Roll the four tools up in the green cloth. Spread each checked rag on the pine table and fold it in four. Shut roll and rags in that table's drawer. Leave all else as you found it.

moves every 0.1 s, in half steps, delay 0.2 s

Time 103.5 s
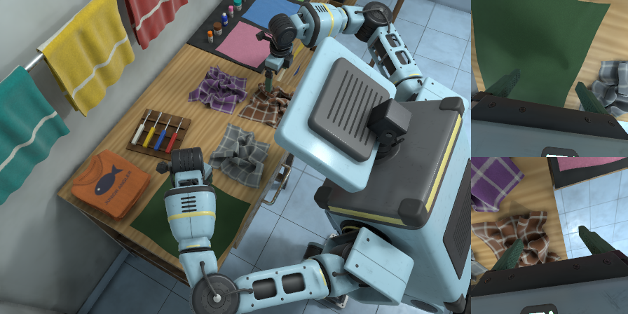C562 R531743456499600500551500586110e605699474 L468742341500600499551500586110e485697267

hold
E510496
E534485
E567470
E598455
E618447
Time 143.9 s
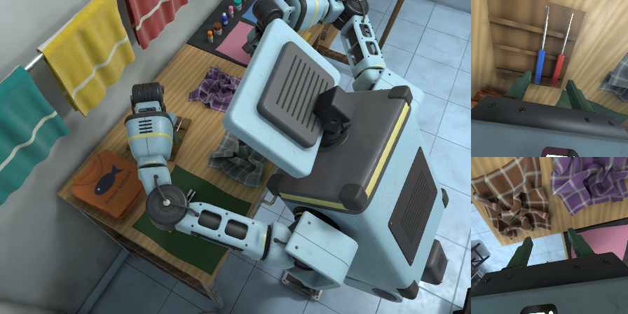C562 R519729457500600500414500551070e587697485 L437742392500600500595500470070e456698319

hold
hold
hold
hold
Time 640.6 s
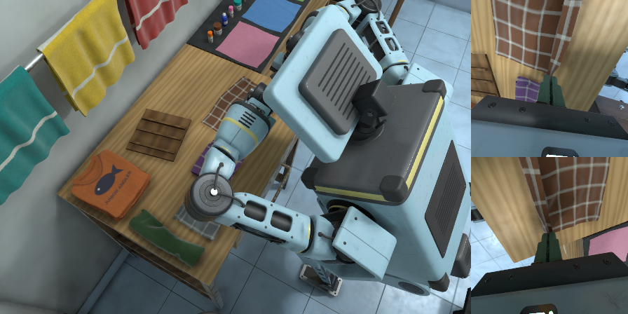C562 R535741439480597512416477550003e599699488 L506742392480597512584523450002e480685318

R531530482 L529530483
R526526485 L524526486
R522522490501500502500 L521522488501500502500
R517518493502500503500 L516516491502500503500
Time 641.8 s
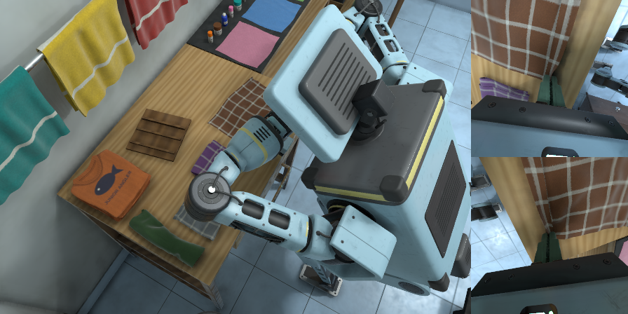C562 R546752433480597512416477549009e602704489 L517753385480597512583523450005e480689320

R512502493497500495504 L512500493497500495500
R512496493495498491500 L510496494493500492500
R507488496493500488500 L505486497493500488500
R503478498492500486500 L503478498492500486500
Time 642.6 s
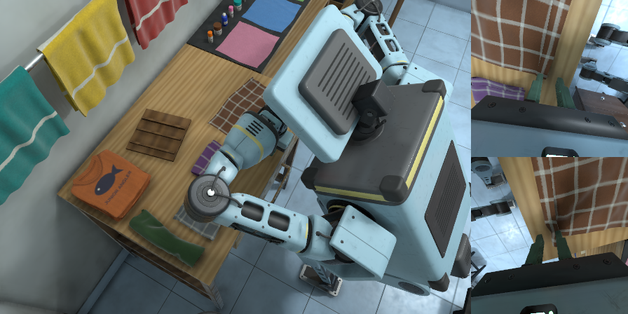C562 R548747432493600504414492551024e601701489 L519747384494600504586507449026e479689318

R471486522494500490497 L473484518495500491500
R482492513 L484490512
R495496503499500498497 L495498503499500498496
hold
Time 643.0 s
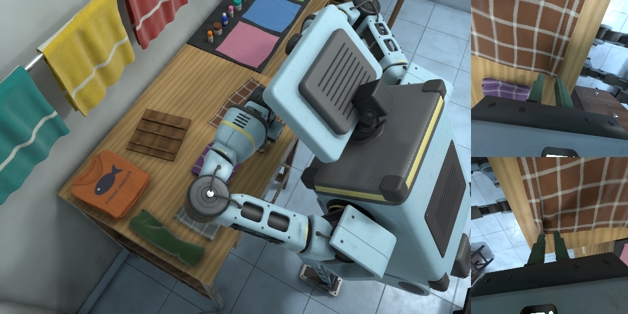C562 R542743436500600500414500551018e598701488 L514744388500600500586500449022e479689319

L500500500500500500496
hold
hold
R496506500496500493497 L492506507496500493495
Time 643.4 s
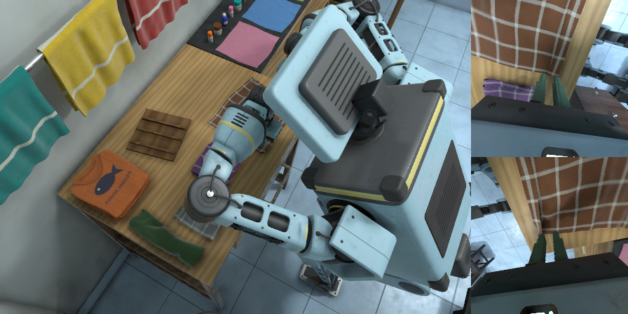C562 R542743436500600499414500551015e598701488 L514744388501600500586499449014e479689319

R491512501491500484500e483500494 L484512512491500484500
R488518503491500480497e478506494 L479518515489500481500
R489520502490500483500e477510493 L480520514490500483500
R496522500494500490500e486514496 L488522507494500490500
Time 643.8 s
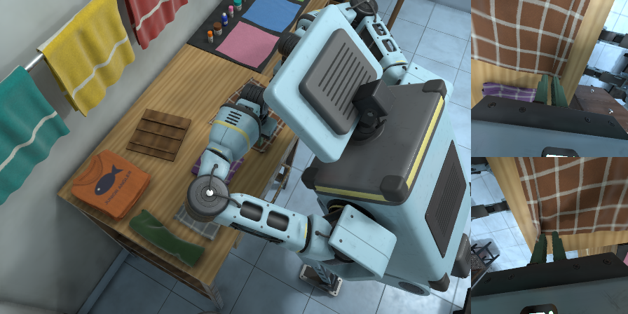C562 R540746436511599494415513550008e595702487 L511747390512599494585487449009e479693321

R498522501 L497522502
R500524500 L500524500500500500503
R502522499 L500524500500500500503
R500518500500500500503 L500520500500500500497
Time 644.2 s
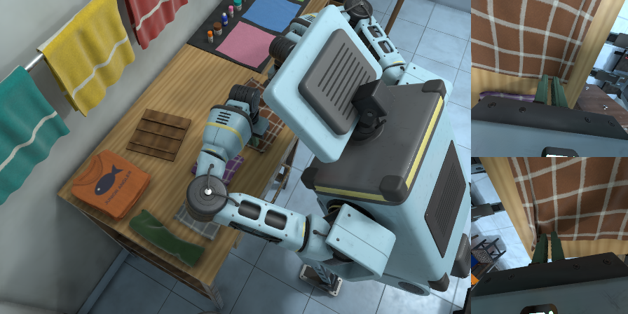C562 R540751436514599492415516550008e593705487 L510752391515599492585483449012e478697322

R500514500500500500503 L500512500
R500506500500500500503
R500506500500500500497
L500504500
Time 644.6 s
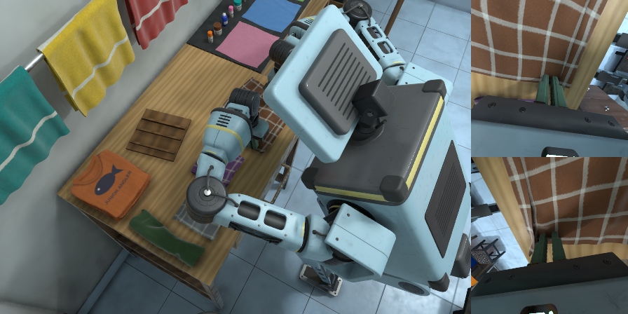C562 R540753436514599492415516550006e594706487 L510754391514599492585483449006e478699322

hold
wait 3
R503506498502500503506 L503504498503500505507
R507506496505500509513 L507504496506500510515e501486495
R507506496505500509500 L509504495506500510500
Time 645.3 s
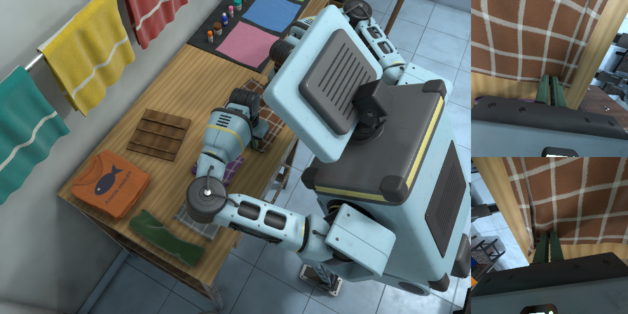C562 R540753436513599492415515550006e594706487 L510754391514599492585484449006e478698322

R507506496504500507507 L507506496504500507508
R507506496 L509504495503500505500
R507506496500500504507 L507504496502500503508
R509506495 L509504495501500502500
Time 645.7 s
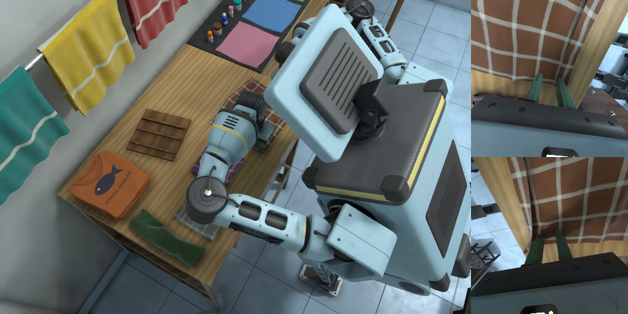C562 R542753435507600496414508551026e596705487 L512754390506600497586493449029e478696321

R508506498501500502507 L507504496501500502508
R509506495 L509504495
R507506496500500500507 L507504496500500500508
R509504495500500500500 L509504495500500500500
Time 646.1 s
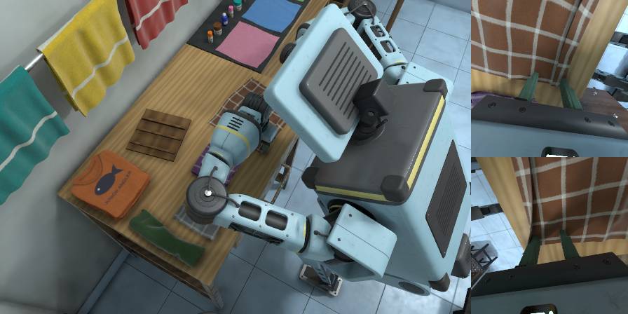C562 R543753434504600498414505551040e597705488 L513754389504600498586495449045e478695320

R510506497500500500507 L508504493500500500508
R510504497 L508504493
R507504496499500498507 L507504496498498501508
R507504496 L509504495
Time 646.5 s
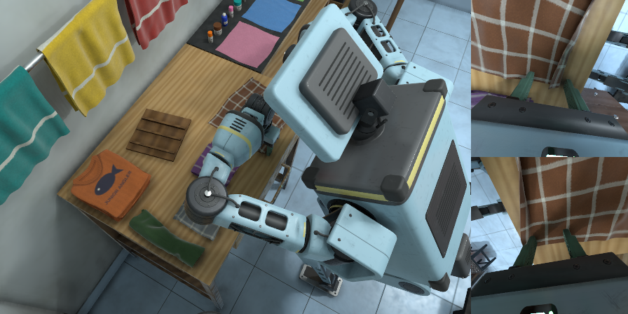C562 R545753434503600498414503551054e598705488 L515754388503600499586497449061e478695320

R507506496500500500507 L509504495500500500507
R509504495 L510504494
R507504496499500498497 L508504493
R506504499
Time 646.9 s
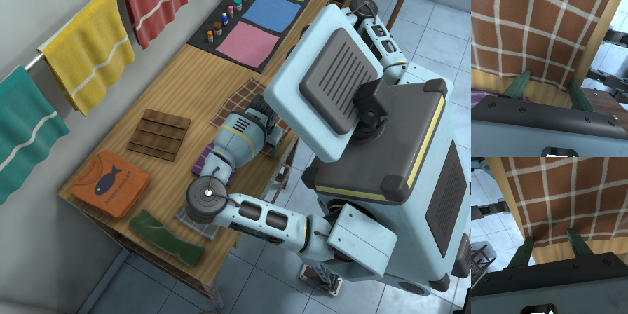C562 R546753433502600499414502551069e598705488 L517754387502600499586498449077e478695320

hold
hold
R502504499
hold
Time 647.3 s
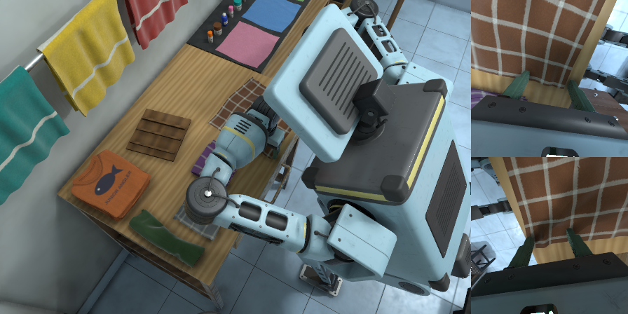C562 R547753432502600499414502551066e599705488 L517754386502600499586498449077e478695320

R502504499499502498503
hold
R500504500499500498500
R500504500499500498497
L500502500499500498497
R500494500500500500500 L500492500
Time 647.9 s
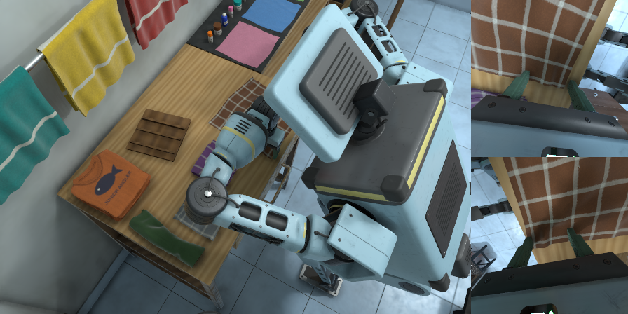C562 R547753432502600499414502551066e599705488 L517754386502600499586498449077e478695320

R500482500501500502497 L500480500500500500496
R500470500502500503500 L500468500502500503500
R498466501 L498466501502500503495e506476499
R489472509501502502500 L486472508501502502500e506478499
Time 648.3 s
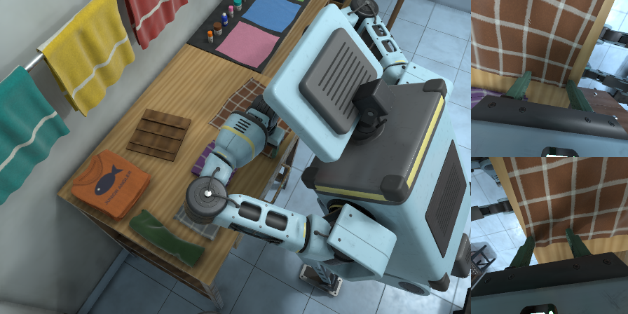C562 R547750432501600500414501551063e599703488 L517751386501600499586499449070e479693320

R477482516500504500495e496486498 L472480519500504500496
R462486527500506500500 L454486529500504500500
R450486537500506500497 L442486536500504500495
R445490541500506500500 L437490539500506500500
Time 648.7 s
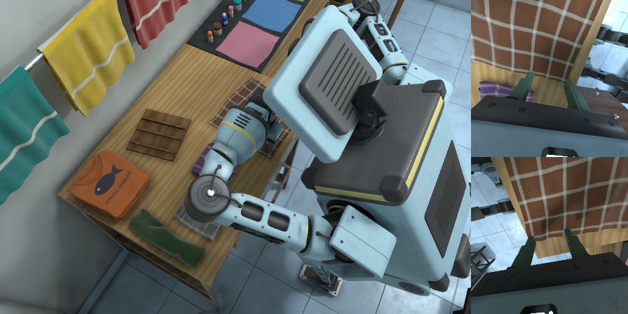C562 R543745435500600500415500553058e598700488 L513745389500600500585500447061e479690320

R446490539500506500497 L438490541500506500496
R457494530500506500500 L452492533500504500500
R472496519501504502500 L467496522501504502500
R486498511501502502500 L483498510
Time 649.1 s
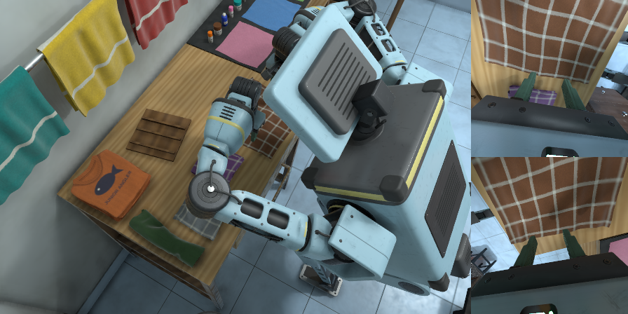C562 R531742444501600499418501557052e593701486 L499743398501600500583499444052e480692324

hold
hold
hold
R503512498 L502512499
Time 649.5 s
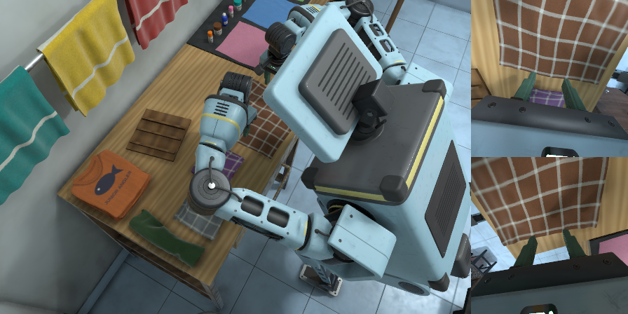C562 R529742445500600500418500558052e593701486 L496743399500600500582500443052e480692324

R507526496 L504526495500498500500e498506501
R510540497 L506542494e495510496
R512546497 L508548493
R511542496e506514503 L508542493500498500500
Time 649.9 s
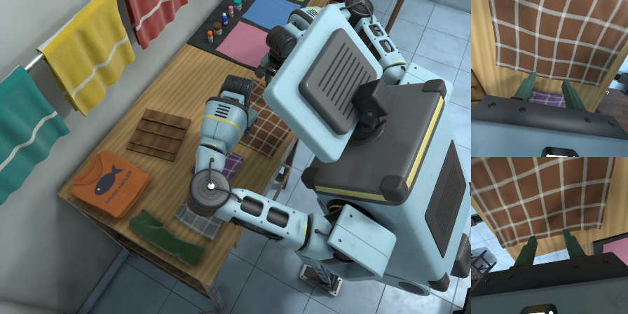C562 R530747445500600500419500558052e594703487 L497748399500600500583500444052e480693324

R507530496e506506503 L506530494
R503516498 L502516496
hold
hold
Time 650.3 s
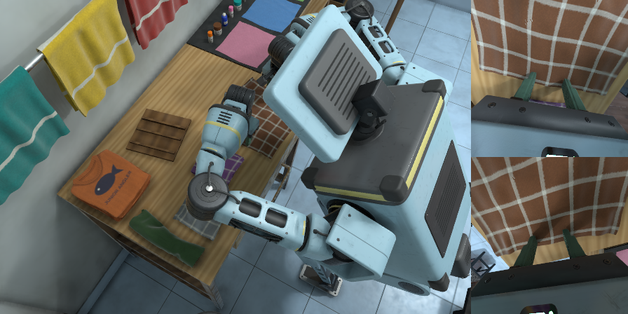C562 R532753444499600500419499558052e595705487 L498754398500600500583500444052e479697323

R502506499499500498496 L499506498499500498496
hold
R500506500500500500497 L500506500500500500497
hold
hold
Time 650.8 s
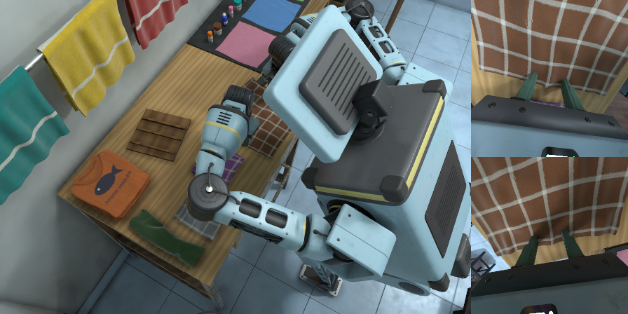C562 R532753444500600500419500558045e595705487 L499754397501600500583500444045e479697323

R501506502499500498496 L500506500498500501496
hold
R500506500500500500497 L498506501500500500497
hold
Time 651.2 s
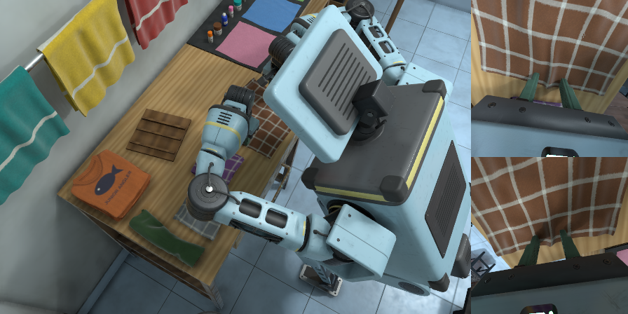C562 R532753444500600500418500558041e595705487 L499754397500600500583500444041e479697323

hold
R500506500499500498496 L498506501500500500496
hold
R499506503500502500497 L500504500500500500497
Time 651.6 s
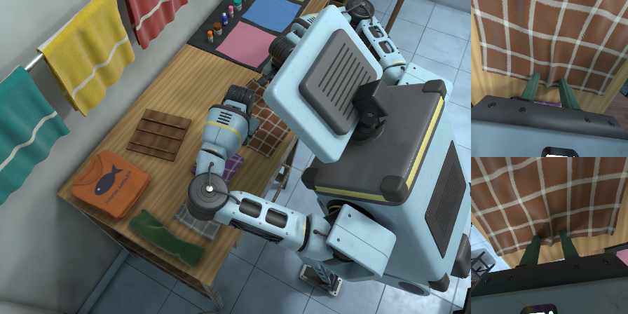C562 R532753444500600500418500558034e595705487 L499754398500600500583500444035e479697323

hold
hold
R500506500499500498496 L500506500500500500496
hold
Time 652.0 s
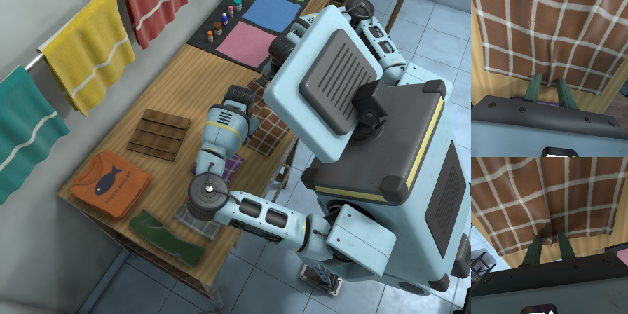C562 R532753444499600500419499559032e595705487 L499754397500600500583500444032e479697323

R500506500500500500497 L497506499500500500497
hold
hold
R500506500499500498496 L498506501500500500496
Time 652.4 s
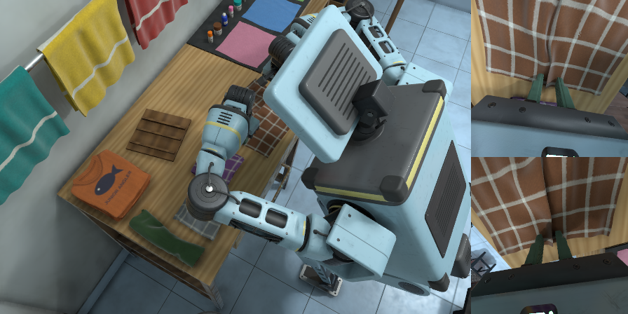C562 R532753444499600500419499559025e595705487 L499754397500600500583500444025e479697323

hold
R498506501500498500497 L500506500500500500497
hold
hold
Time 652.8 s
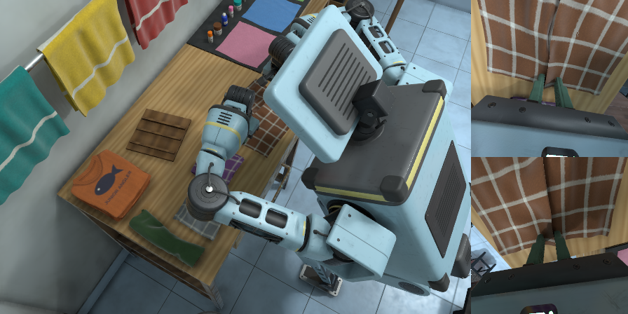C562 R532753444500600500419500559018e595705487 L499754397500600500583500444018e479697323

R501506502499500498496 L498506501499500498496
hold
R498506501500500500497 L498506501500500500497
hold
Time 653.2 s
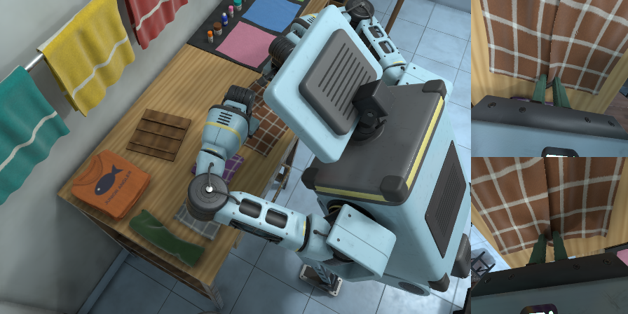C562 R532753444500600500419500558015e595705487 L499754398501600500583500444014e479697323

hold
R500506500499500498497 L500506500498500501497
R500506500499500498497
R501506502500500500497 L499504498500500500497
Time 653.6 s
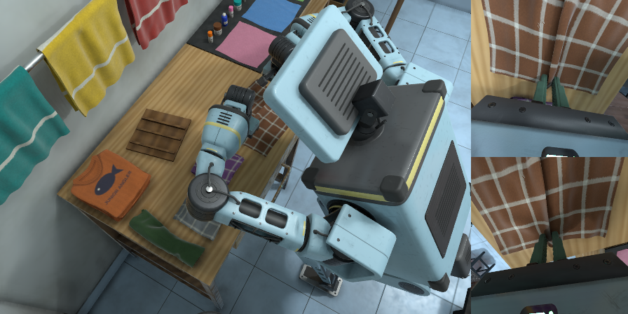C562 R532753444500600500419500558009e595705487 L499754398500600500583500444008e479697323

hold
hold
R498506501499500498497
L498504501499500498497
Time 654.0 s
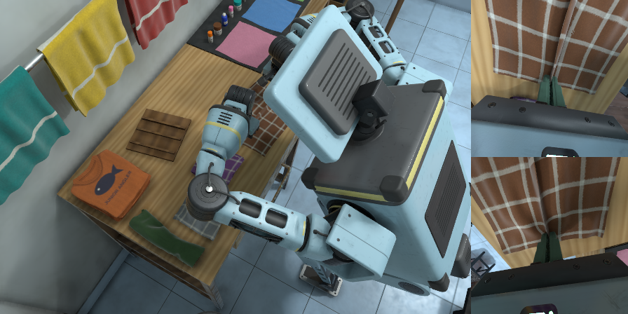C562 R532753444499600500419499558004e595705487 L499754397500600500583501444003e479697323

hold
hold
L499504498500500500506
R500506500500500500506
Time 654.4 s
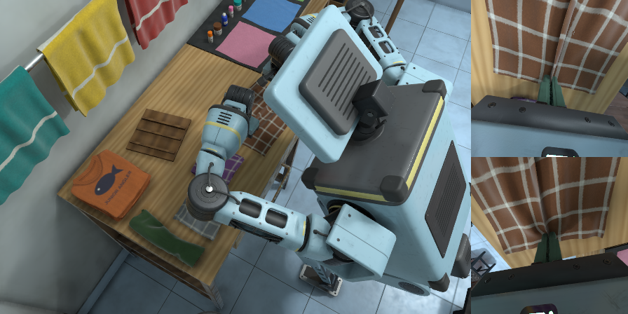C562 R532753444500600500419500558002e595705487 L499754398500600500583500444003e479697323

R500504500
hold
hold
R498492504 L498492501
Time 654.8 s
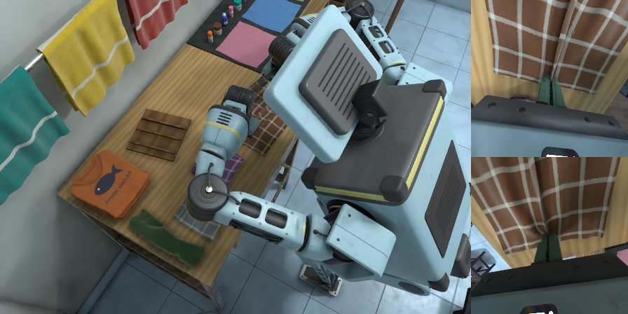C562 R532753444500600500419500558003e595705487 L499754397500600501583500444003e478697323

R496480505500498500500 L498478501498498501500
R491462505 L497460502
R488448507500496500500 L497446502500498500500
R486442508 L495442503e508470502
R483444510500498500500 L493444504e509470504
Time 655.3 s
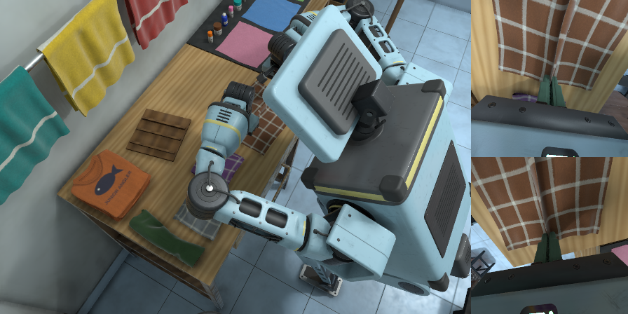C562 R530745445500600500417500556003e594702487 L498746398500600500584500445003e479693323

R478450513502496499500 L486448508500498500500e510470506
R469452518500496500500 L478452513500496500500
R460454523500496500500 L469454518
R455458526500496500500 L463458524500498500500
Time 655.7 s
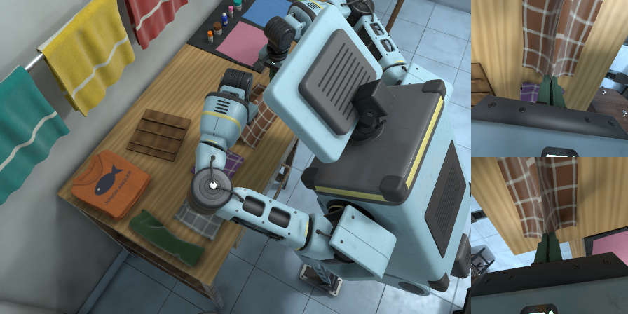C562 R526735447500600500416500555003e591697484 L496736399500600500585500447003e482687324

R452462528500494500500 L459462524500496500500
R452466528e469478479 L459466524
R452472528e465478476 L457472525
R452480528e470476476 L457480525
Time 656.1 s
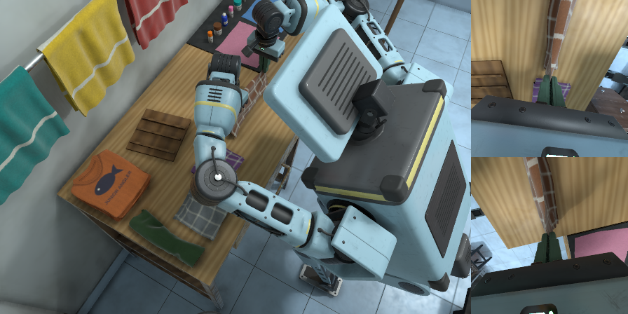C562 R516726453500600499414501551003e584693480 L487727404501600500586499449003e484685329

R457488525e475476477 L462486522
R467488519e483482482 L469490518
R483494510e489492490 L483496510
hold
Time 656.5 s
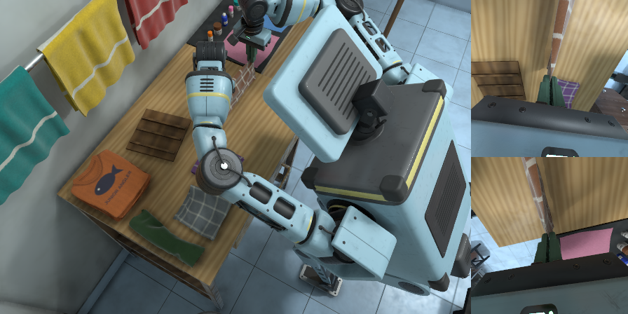C562 R506721459500600500414500551003e578688475 L478722410500600500586500449003e487684335

hold
hold
R500500500500498500500
hold
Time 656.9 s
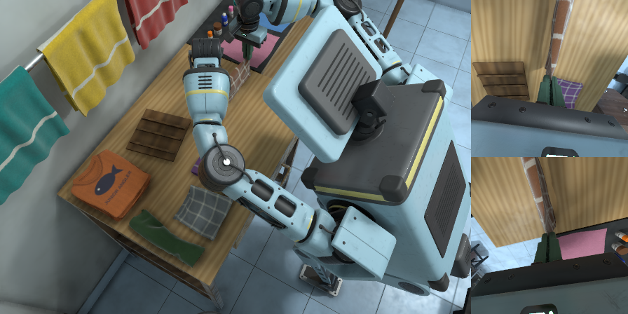C562 R505721460500600500414500551003e578688475 L477722410500600500586500448003e487684336

hold
hold
hold
hold
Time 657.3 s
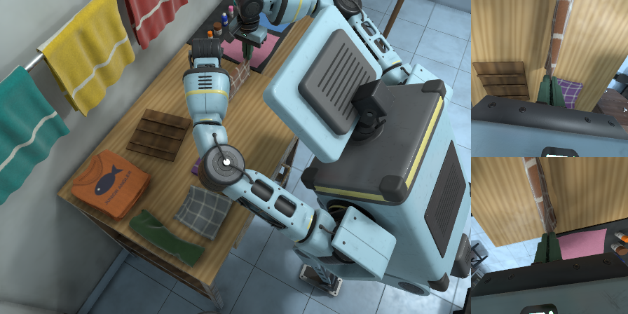C562 R505721460500600500414500551003e577688475 L477722410500600500586500448003e487684336

hold
hold
hold
hold
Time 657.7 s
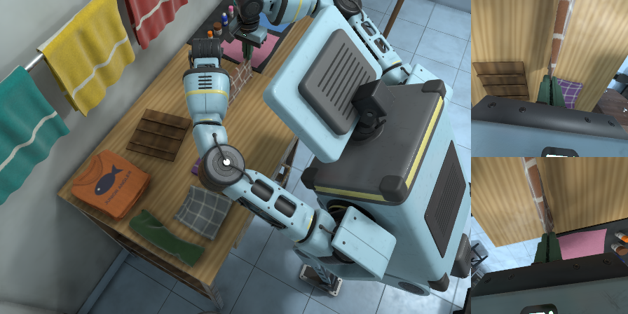C562 R505721460500600500414500551003e577688475 L477722410500600500586500449003e487684336

hold
hold
hold
hold
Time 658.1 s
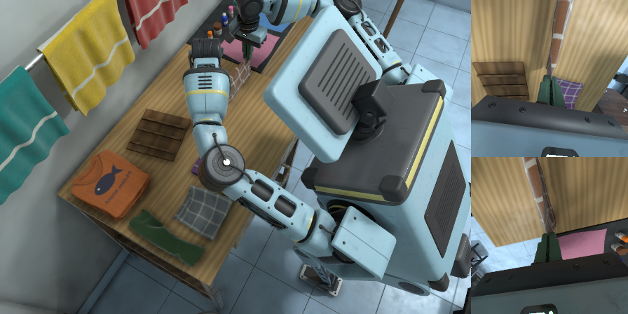C562 R505721460500600500414500551003e577688475 L477722410500600500586500449003e487684336

hold
hold
hold
hold
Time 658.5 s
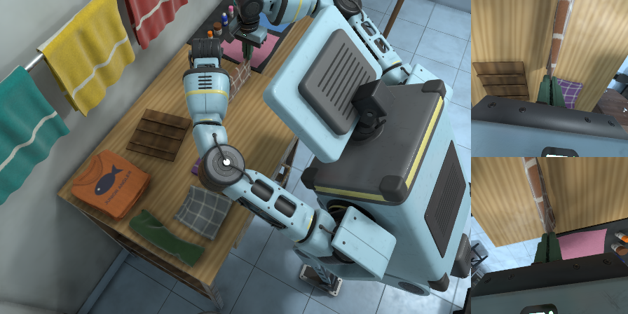C562 R505721460500600500414500551003e577688475 L477722410500600500586500449003e487684336

hold
hold
hold
hold
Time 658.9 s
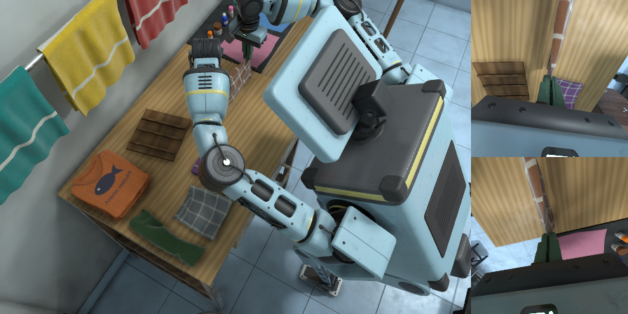C562 R505721460500600500414500551003e577688475 L477722410500600500586500449003e487684336

hold
hold
R512514493 L512512493
R524528486 L524526486
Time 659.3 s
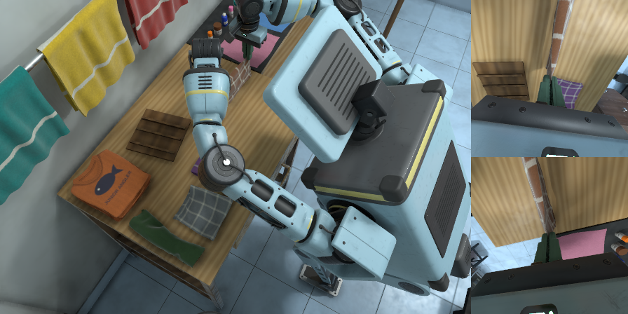C562 R505721460500600500414500551003e577688475 L477722410500600500586500449003e487684336

R534530480502500503500 L534530480502500503500
R541528476504500507500 L541530476503500505500e483502463
R548528472504500507500 L548530472504500507500e485500462
R554532470504500507500 L553532469504500507500e486502464
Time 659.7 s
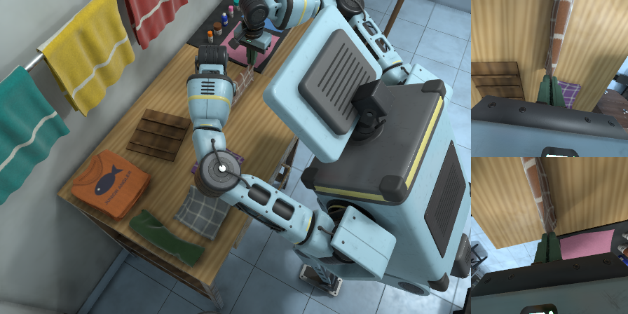C562 R511727456498600501414497551003e584691480 L483728407498600501586502449003e484686329

R558538468504500507500 L557538467505500509500e487504466
R560542464505500509500 L560542464505500509500e489504469
R559544463505500509500 L559544463505500509500e491504473
R559544466505500509500 L556544465505500509500
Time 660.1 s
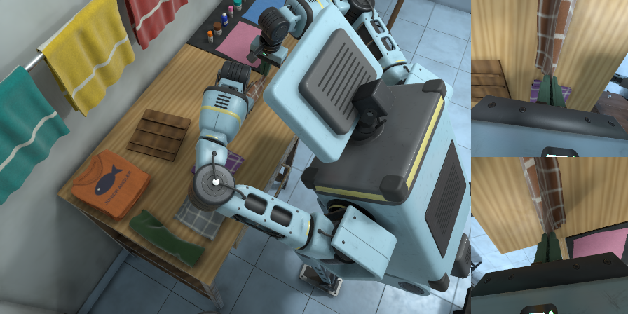C562 R525736448490599506415489551003e594694485 L497737399491599506585511449003e481686322

R552542470505500509500 L552542470505500509500
R545540474503500510500 L545540474505500509500
R538536478505500509500e524508509 L538536478505500509500
R533530481505500509500 L533532481505500509500
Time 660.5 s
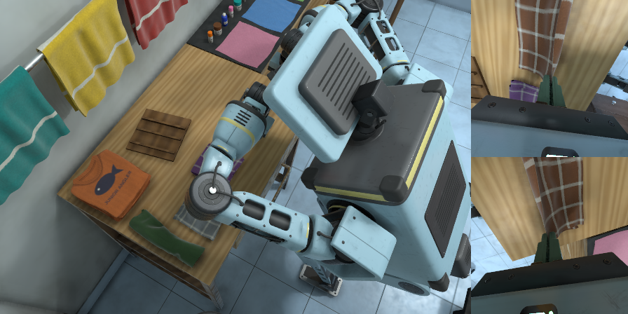C562 R535744442484598510416481550003e601698488 L507745393484598509584518449003e480688319

R526524485504500507500 L526524485505500509500
R521520488503500505500 L519518489504500507500
R514514492503500505500 L514514492503500505500
R509510495503500505500 L510510494503500505500
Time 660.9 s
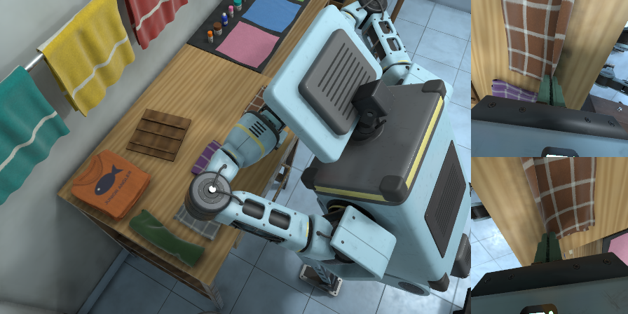C562 R542751438478597513417474549003e604700489 L514751388477596514583526450003e480688321

R505504497502498503500
hold
R500500500500500500500
hold
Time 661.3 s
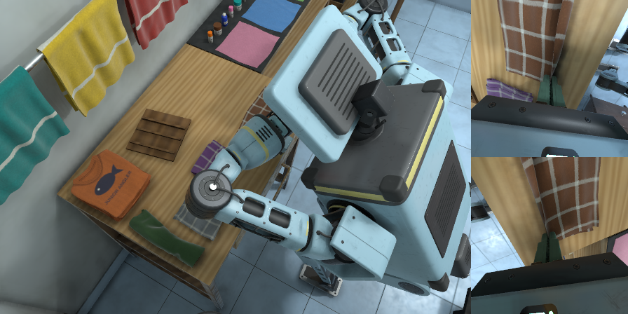C562 R543752437475596515418471548003e605700489 L516753388475596515582529451003e480688321

R500502500500500500512 L500500500500500500512
R503502498499500498500 L503502498499500498500
R509502495498500497515 L509504495498500497516
R510502494498500497500 L512504493498500497500e503492501
